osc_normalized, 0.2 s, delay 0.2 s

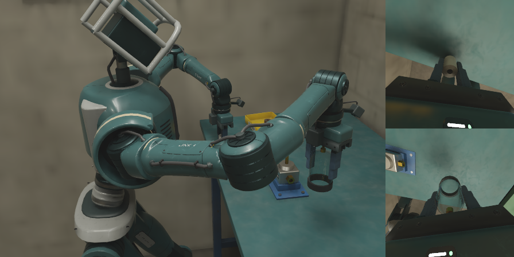R 491 -247 200, 1 -1 -100, 46 -89 1, 55. L 339 253 42, 1 -1 -100, 18 -98 1, 29. Base. Camera 127 -976 670, 8 91 -42, 99 -10 -5

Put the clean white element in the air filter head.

[0.000, 0.000, 0.000, 0.000, 0.000, 0.000, 0.18, 0.140, -0.255, 0.108, 0.000, 0.000, 0.000, 1.00, 0.000, 0.000, 0.000]
